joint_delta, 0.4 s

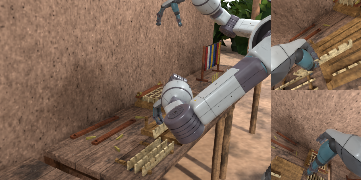R joints 100 37 -53 108 62 -107 56, 683 -120 620, 0 0 -100, 100 0 0, 119, tips 21 -14 152, 30 130 154, 6 130 155. L joints 52 44 -62 119 30 -85 65, 561 119 106, -19 0 -98, -98 -2 19, 3, tips 21 -47 153, 30 -70 154, 6 -71 154. Torso joints 541. Base. Camera -139 1441 754, 54 -79 -30, -83 -56 0

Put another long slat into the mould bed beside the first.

R500500500500500500501500 L529370469455500410537497t501490496i500507498m500503499 B500500500
